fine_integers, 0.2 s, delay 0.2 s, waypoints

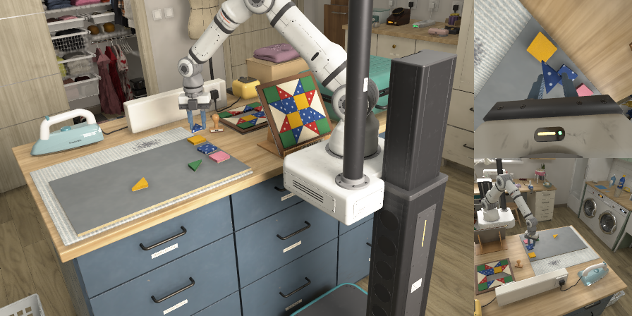R 572 260 94, 0 1 -100, -64 -76 0, 35. Base. Camera -754 918 683, 76 -47 -45, -55 -83 -8
57222,25950,9364,-29460,10762,69,3464,0,0,0

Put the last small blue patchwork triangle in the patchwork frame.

60003,20606,11197,-30329,8222,65,3164,12,0,0
